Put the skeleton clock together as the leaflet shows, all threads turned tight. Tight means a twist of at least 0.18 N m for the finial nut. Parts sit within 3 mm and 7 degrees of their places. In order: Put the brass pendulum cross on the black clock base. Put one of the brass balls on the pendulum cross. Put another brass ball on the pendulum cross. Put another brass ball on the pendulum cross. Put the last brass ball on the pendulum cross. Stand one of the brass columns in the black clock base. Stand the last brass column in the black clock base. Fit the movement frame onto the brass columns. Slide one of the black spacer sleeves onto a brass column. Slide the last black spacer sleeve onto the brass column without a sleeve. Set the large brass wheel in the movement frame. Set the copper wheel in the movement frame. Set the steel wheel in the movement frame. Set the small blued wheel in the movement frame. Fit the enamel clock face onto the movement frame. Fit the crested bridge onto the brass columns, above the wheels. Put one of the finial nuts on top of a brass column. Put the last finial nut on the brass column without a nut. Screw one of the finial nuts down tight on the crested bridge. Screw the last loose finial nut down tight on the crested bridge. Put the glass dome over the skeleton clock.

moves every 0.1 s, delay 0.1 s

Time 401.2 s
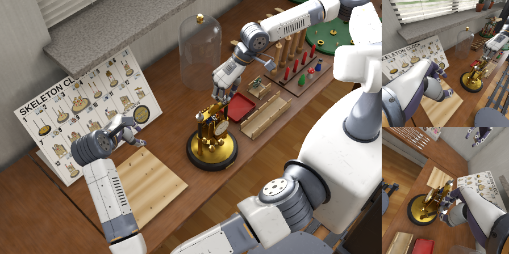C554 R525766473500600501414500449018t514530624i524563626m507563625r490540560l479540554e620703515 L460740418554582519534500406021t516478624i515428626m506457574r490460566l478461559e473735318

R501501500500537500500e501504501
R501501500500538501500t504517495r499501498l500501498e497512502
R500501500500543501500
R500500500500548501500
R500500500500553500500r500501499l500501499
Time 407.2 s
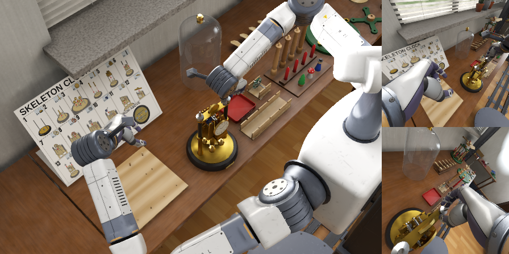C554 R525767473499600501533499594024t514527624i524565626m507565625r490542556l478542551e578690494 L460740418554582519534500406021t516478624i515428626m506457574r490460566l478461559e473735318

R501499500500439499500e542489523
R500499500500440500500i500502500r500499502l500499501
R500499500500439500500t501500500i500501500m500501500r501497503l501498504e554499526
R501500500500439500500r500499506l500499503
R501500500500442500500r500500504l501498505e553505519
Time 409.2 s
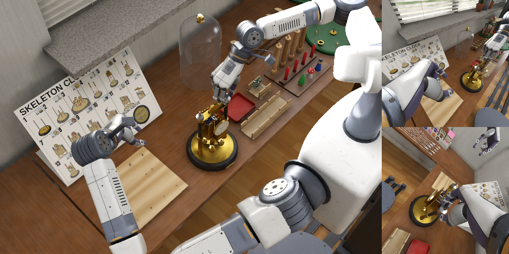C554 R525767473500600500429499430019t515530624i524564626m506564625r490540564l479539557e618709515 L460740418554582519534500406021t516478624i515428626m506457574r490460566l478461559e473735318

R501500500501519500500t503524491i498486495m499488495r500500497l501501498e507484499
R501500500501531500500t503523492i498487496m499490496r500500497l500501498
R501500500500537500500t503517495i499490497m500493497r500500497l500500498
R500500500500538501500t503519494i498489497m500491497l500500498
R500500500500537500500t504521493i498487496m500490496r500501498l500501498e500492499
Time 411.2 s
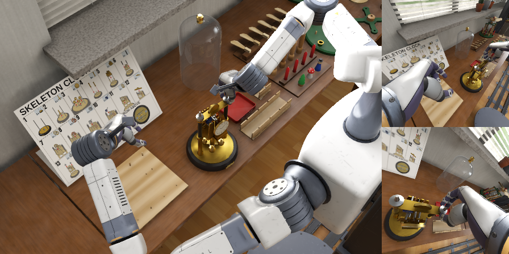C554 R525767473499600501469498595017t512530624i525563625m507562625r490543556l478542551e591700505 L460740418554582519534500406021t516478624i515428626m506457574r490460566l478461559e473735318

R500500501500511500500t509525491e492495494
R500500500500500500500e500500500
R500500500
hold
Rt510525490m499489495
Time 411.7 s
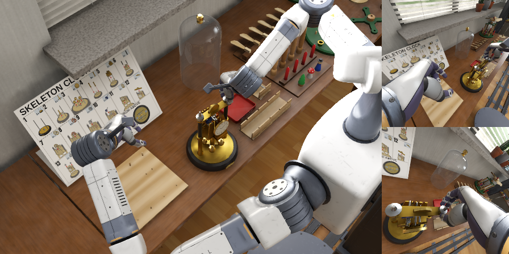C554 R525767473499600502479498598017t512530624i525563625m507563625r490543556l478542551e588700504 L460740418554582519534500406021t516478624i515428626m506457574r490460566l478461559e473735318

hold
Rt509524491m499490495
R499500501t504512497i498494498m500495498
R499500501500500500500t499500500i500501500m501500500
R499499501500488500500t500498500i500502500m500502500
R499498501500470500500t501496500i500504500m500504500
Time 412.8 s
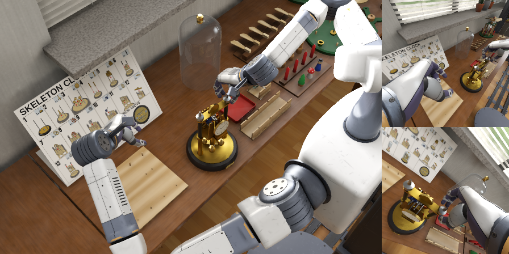C554 R525766473499600501424498565030t514524624i525569625m507569625r490541560l478540554e606700511 L460740418554582519534500406021t516478624i515428626m506457574r490460566l478461559e473735318

R500501500500479501500r500501503l500500503
Rr500500502
Rl500500502
R499500500r500499501
R500500500t500505500i500495500m499494500
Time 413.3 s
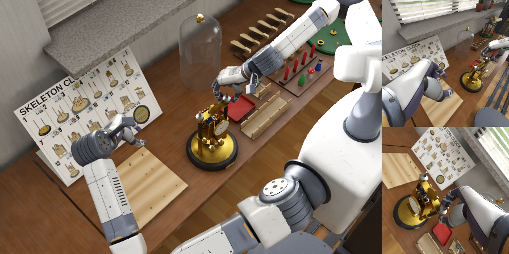C554 R525767473498600501406498534030t515524624i524569625m507569625r490541565l478539559e615701514 L460740418554582519534500406021t516478624i515428626m506457574r490460566l479461559e473735318

R501500499m499490500r500500501
R502501498t500505500i500495500m500496500
R501501498t500504500
R501501498500500499500t501508498i499496499m500496498r500500499
Rt503521493i498489496m499488495r500500497l500500498
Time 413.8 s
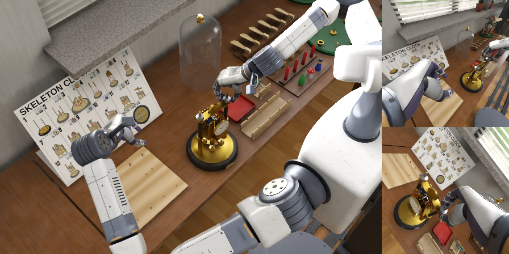C554 R525767473498600501406498535021t514529625i524565626m506565625r490540566l478539560e615701514 L460740418554582519534500406021t516478624i515428626m506457574r490460566l479461559e473735318

Rt504532486i497482493m499482492l501500497
Rt504532485i497482493m499482491r500500497
R500500499500505500500t505532485i497481493m500482491r500500497l501501498
R500499499500513500500m500482492r500500497l501500498
R500499499500519500500r500500497l500500498
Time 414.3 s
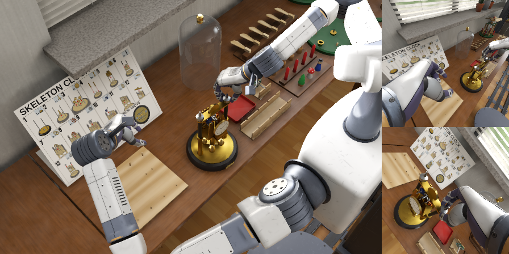C554 R526767473499600501408499538017t514532624i524564625m506563625r490540562l479540556e614701513 L460740418554582519534500406021t516478624i515428626m506457574r490460566l478461559e473735318

R500500499500522500500r500500497l500500498e480496495
R500500500500523500500
R501500500500523500500t509532486i497483494m500481491r500501498l500501498
R501500500500522500500
R501500500500522500500
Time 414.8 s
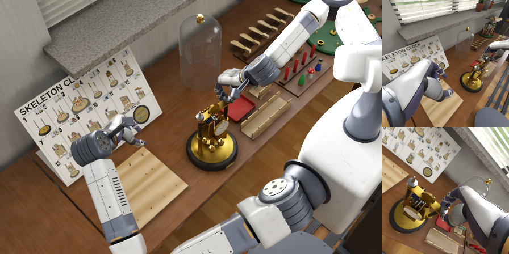C554 R525767473499600501427498569017t511532623i524563625m507564625r491541558l479541553e605700511 L460740418554582519534500406021t516478624i515428626m506457574r490460566l478461559e473735318

R501500500500522500500t510532486r499501498l500501498e478499491
R501500499500522500500
R501500499500517500500t511531486i497484494r499501499
hold
Rt513530487r500501500
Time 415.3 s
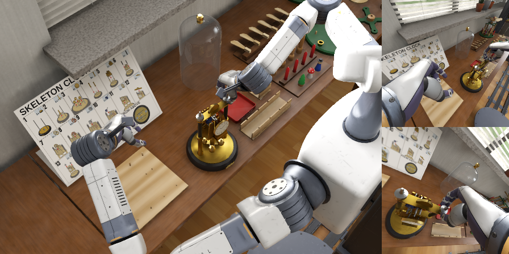C554 R525767473499600502453498588016t510532623i525562625m508564625r490542556l478542551e595700508 L460740418554582519534500406021t516478624i515428626m506457574r490460566l478461559e473735318

hold
Ri496485494
Rt513529487
hold
Rt514529487
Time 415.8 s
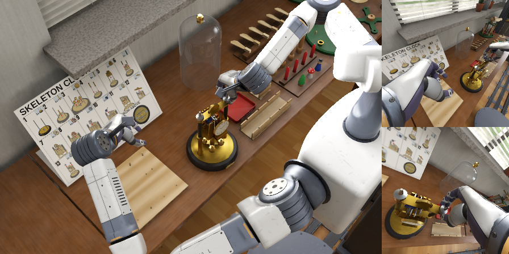C554 R525767473499600502453498588017t512531624i525562625m508564625r490543556l478542551e595700507 L460740418554582519534500406021t516478624i515428626m506457574r490460566l478461559e473735318

hold
Rt513531487i496484494
hold
R501500499500502500500t513532486
R501500499500506500500
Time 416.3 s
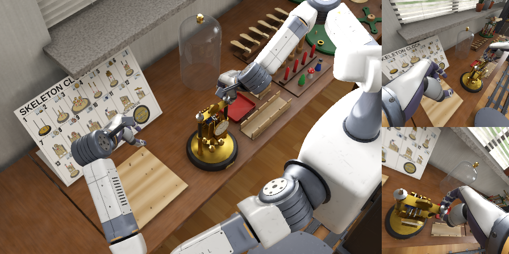C554 R525767473499600502453498588017t513531624i525563625m508564625r490543556l478542551e595700507 L460740418554582519534500406021t516478624i515428626m506457574r490460566l478461559e473735318

R500500499499511500500
R500500499499514500500
R500500499500514500500e488499494
R501500499500509500500
hold
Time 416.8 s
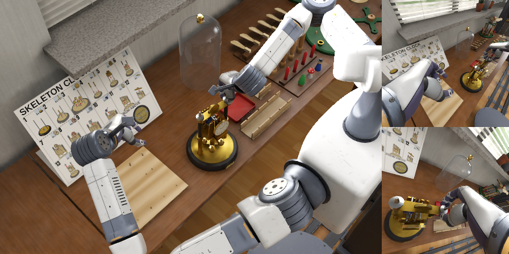C554 R525767473499600502470498595017t515531624i524563625m508564625r490543556l478542551e591701506 L460740418554582519534500406021t516478624i515428626m506457574r490460566l478461559e473735318

hold
R501500500500500500500
hold
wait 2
R500500500500500500500t511531486m496480490
hold
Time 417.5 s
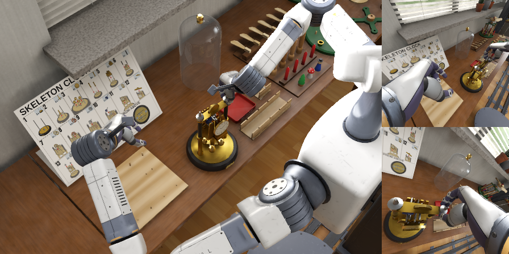C554 R525767473499600502471498596017t516531624i524563625m508563625r490543556l478542551e590701505 L460740418554582519534500406021t516478624i515428626m506457574r490460566l478461559e473735318

Rm499482492
Ri497482493m503489495
hold
Rt506531486m500488494
hold
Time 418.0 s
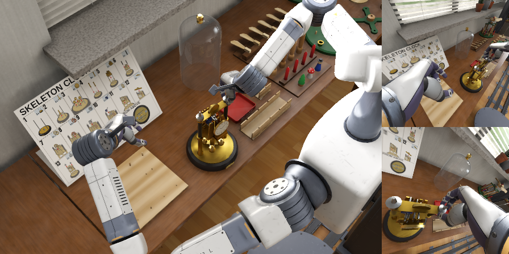C554 R526767473499600502470498596016t520531624i525564625m505559624r490543556l478542551e591701505 L460740418554582519534500406021t516478624i515428626m506457574r490460566l478461559e473735318

Rt503520493i497488496m500493497
Rt501503499i500498499m501499499
Rt501498500i500502500m501502500
Rt502496500i500504500m500503500
Rt501495500i500505500m500506500r500499501l500499501
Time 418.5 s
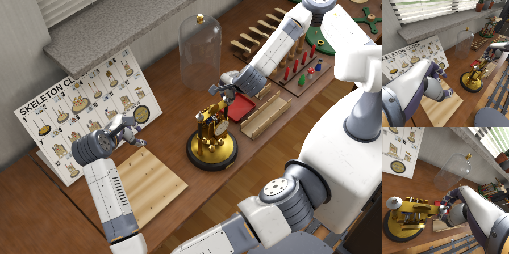C554 R526767473499600502471498596020t518529624i525566625m505561624r490543556l478542551e590701505 L460740418554582519534500406021t516478624i515428626m506457574r490460566l479461559e473735318

Rt498495500i499503500m501507501r500497503
Rt497498500i499501500m501507501r500498506l501498505
Rt497500500i499499500m501503501l501499504
Rr500500503
Rt499500500m500499500r500500502l501499503
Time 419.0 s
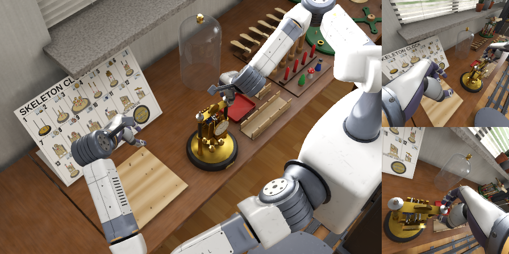C554 R525767473499600502471498596030t516525624i524569625m506570625r490540562l479540555e590701505 L460740418554582519534500406021t516478624i515428626m506457574r490460566l478461559e473735318

Rr500500502
Rr500500502l500499502
Rr500500502l500500502
Rt499498500i500502500m500502500r500500502
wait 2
R500498500
R500495499500501500500
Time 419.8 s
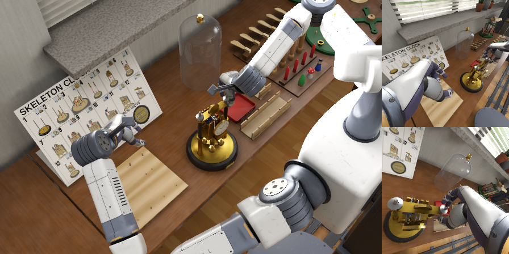C554 R525767473499600502471498596033t515523624i524571625m506571625r490540566l479539559e590701505 L460740418554582519534500406021t516478624i515428626m506457574r490460566l479461559e473735318

R500491499
R500489499
R500484501
R500479502t500496500i500504500m500504500
R498477512500502501500i500505500m500505500
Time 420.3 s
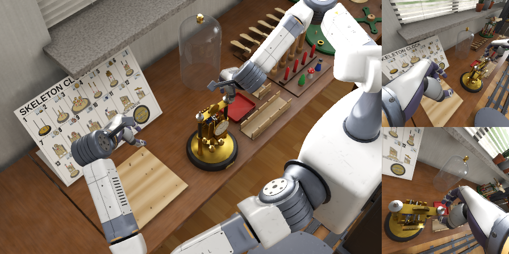C554 R525762473499600502472498596033t515523624i524571625m506571625r490540566l479539559e591699505 L460740418554582519534500406021t516478624i515428626m506457574r490460566l479461559e473735318

R495478523499503501500t500496500
R492481538499505503500e522491508
R490484547499506504500
R489487553500507505500
R488487553500507505500
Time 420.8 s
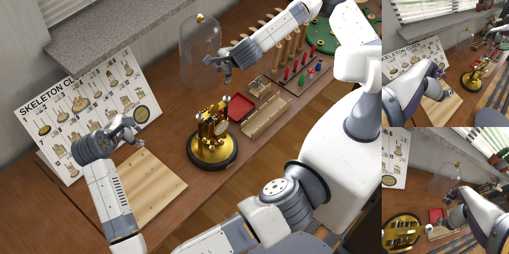C554 R522752488495600501479498598042t515518624i524575625m506576625r490540566l479539559e598694507 L460740418554582519534500406021t516478624i515428626m506457574r490460566l478461559e473735318

R488488553500507505500
R488487552499506505500
R488488553499506505500e509500503
R488487553500507505500e505498501
R488487553500507505500
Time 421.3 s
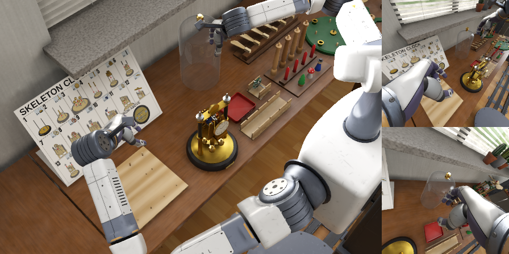C554 R516746514487599500490498599042t515518624i524576625m506576625r490540566l479539559e606696510 L460740418554582519534500406021t516478624i515428626m506457574r490460566l479461559e473735318

R488487553500507505500
R488488553500507505500
R488488552500507505500
R488488551500507505500e489501496
R489488549500506505500e486500495
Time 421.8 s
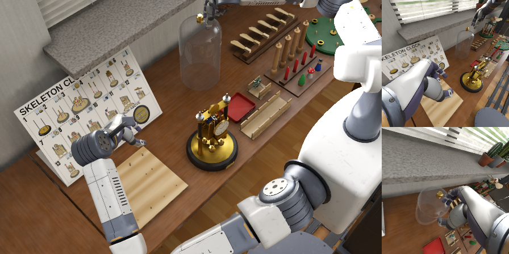C554 R510740540479598501502499600042t515518624i524576625m506576625r490540566l479539559e604697510 L460740418554582519534500406021t516478624i515428626m506457574r490460566l479461559e473735318

R490494542500505505500e485503496
R491501533500504504500e486505496
R493509520501503502500
R496512509
R497510501
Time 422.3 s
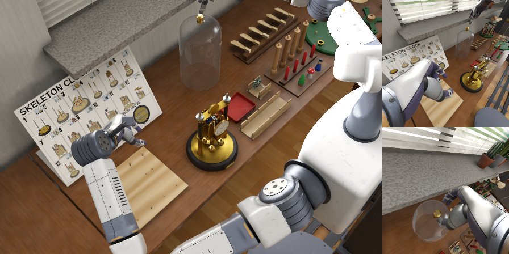C554 R506739557474597503509499600042t515518624i524576625m506576625r490540566l479539559e597698508 L460740418554582519534500406021t516478624i515428626m506457574r490460566l478461559e473735318

R499507499
hold
hold
R500500500
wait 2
R499509499499500500500
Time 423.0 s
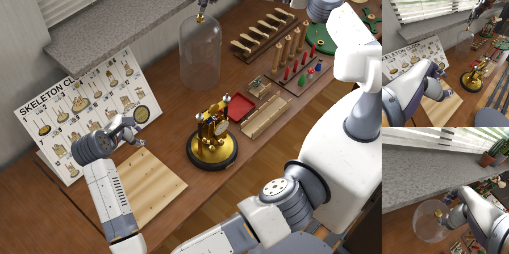C554 R506742557474597504509499600042t515518624i524576625m506576625r490540566l479539559e597700508 L460740418554582519534500406021t516478624i515428626m506457574r490460566l478461559e473735318

R498517499
R497521499499499500500
R497519500499499500500
R498515500
R499512500
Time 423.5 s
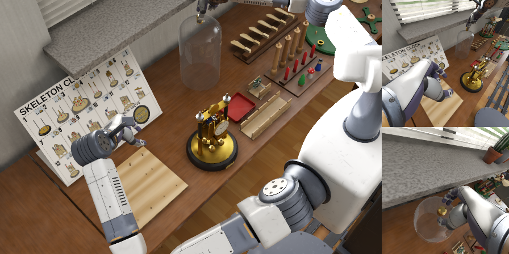C554 R505749557474597502508500600042t515518624i524576625m506576625r490540566l479539559e596704509 L460740418554582519534500406021t516478624i515428626m506457574r490460566l479461559e473735318

R499507500
hold
R500500500
Rt500506500i500494500m500494500
Rt500512500i500488500m500488500
Ri500488500m500488500
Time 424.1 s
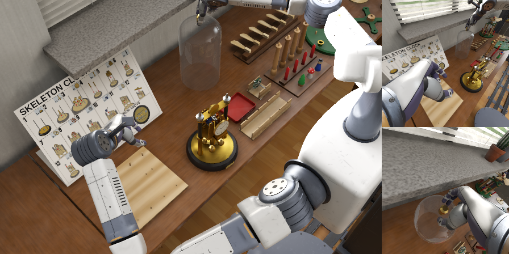C554 R504752557474597502508500600040t515519624i524574625m506574625r490540566l479539559e596705509 L460740418554582519534500406021t516478624i515428626m506457574r490460566l478461559e473735318

Rt500509500i500494500m500495500
Rt500502501i500499500
Rt501510497i499493498m500494497r500500499l500500499
Rt503523491i498486495m499487494r500500497l500500498
Rt504531485i497482493m499483492l501500497
R500499500t504531486r500500497
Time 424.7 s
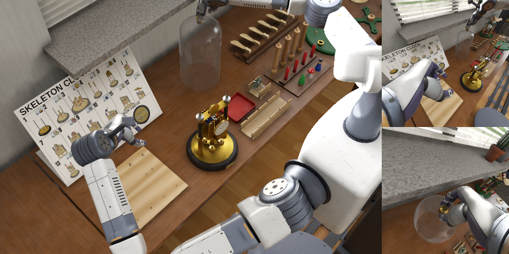C554 R504752557474597502508500600019t515530624i524563625m506564625r490540565l479539558e596705509 L460740418554582519534500406021t516478624i515428626m506457574r490460566l479461559e473735318

R500497500t504532485i497482493m500483493r500500497l501501497
R500494500r500500497
R500493500m499483493r500500497l500500498
R500491499t503531487i497483494r500501497l500500498
R501491499t504528488i497484494m499484493l500500498
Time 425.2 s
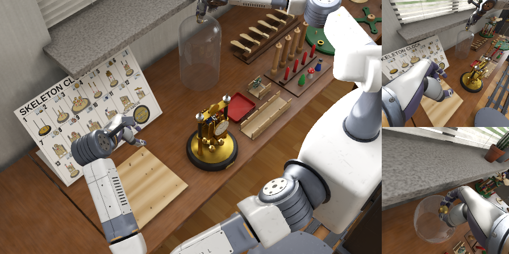C554 R504751557474597502508501600017t515531623i524563625m507564625r490540560l479540554e596705509 L460740418554582519534500406021t516478624i515428626m506457574r490460566l478461559e473735318

R501492499t504526490i497485495m500485494r500501498l500501498
R501493500t503524491i497487496m500487495r500501498
Rt503522492l500501499
Rt503521493i498489496m499488495r499501499l500501499
Rt503519494m499489496r499501499
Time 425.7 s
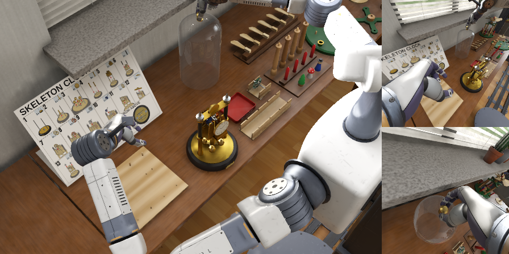C554 R504749557474597502508500600018t514530624i524562625m507564625r490541557l479540552e596704508 L460740418554582519534500406021t516478624i515428626m506457574r490460566l478461559e473735318

Rt503518494i498490497m499490496l500501500
Ri498491497r500501499l500501500
Rt503520493
R501497499t503522492i498489496m500489495
Rt503523492i498488496
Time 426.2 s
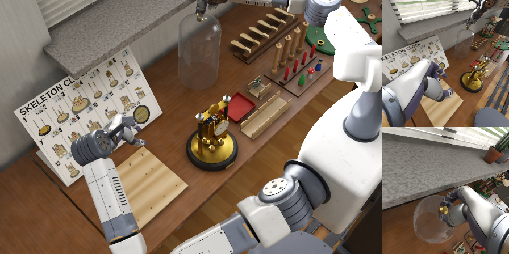C554 R504749557474597502508500600018t515530624i524562625m506563625r490543556l478542551e596704508 L460740418554582519534500406021t516478624i515428626m506457574r490460566l478461559e473735318

R501495497t504524491i498487496m500488495
R500493494
R500490491
R500488488
R500486486t503522492i497489496m500489495
